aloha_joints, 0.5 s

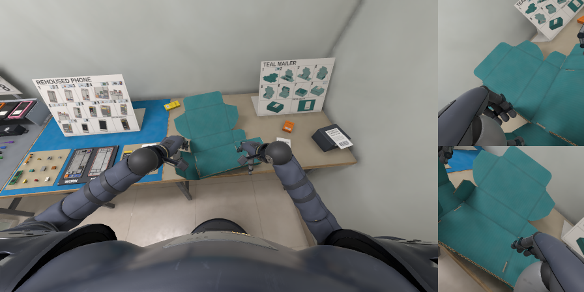R joints 4 21 -26 126 18 -85 20, 414 -104 937, -9 8 -99, 95 32 -6, 96, tips 15 -12 123, 21 104 125, 4 106 126, -12 106 122, -27 102 103. L joints 9 46 -37 136 13 -70 46, 424 156 977, 15 -8 -99, -96 22 -17, 32, tips 15 -23 124, 21 -70 125, 3 -72 125, -12 -70 122, -27 -72 109. Torso joints 811. Base. Head 1 57. Camera 121 1 1509, 54 1 -84, 2 -100 0
[0.152, 0.810, -0.648, 2.371, 0.220, -1.229, 0.807, 0.34, 0.015, -0.023, 0.124, 0.021, -0.070, 0.125, 0.003, -0.072, 0.125, -0.012, -0.070, 0.122, -0.027, -0.072, 0.109, 0.077, 0.364, -0.454, 2.204, 0.310, -1.488, 0.355, 1.00, 0.015, -0.012, 0.123, 0.021, 0.104, 0.125, 0.004, 0.106, 0.126, -0.012, 0.106, 0.122, -0.027, 0.102, 0.103, 0.811, 0.000, 0.000, 0.000, 0.019, 1.000]

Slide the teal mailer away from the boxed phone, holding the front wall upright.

[0.233, 0.319, -0.919, 2.214, -0.214, -1.717, 0.993, 0.33, 0.015, -0.024, 0.124, 0.021, -0.070, 0.125, 0.004, -0.070, 0.125, -0.012, -0.070, 0.122, -0.027, -0.072, 0.109, 0.064, 0.494, -0.216, 2.190, 0.620, -1.484, 0.297, 1.00, 0.015, -0.013, 0.123, 0.021, 0.106, 0.125, 0.004, 0.106, 0.126, -0.012, 0.107, 0.122, -0.028, 0.105, 0.102, 0.811, 0.000, 0.000, 0.000, 0.016, 0.998]
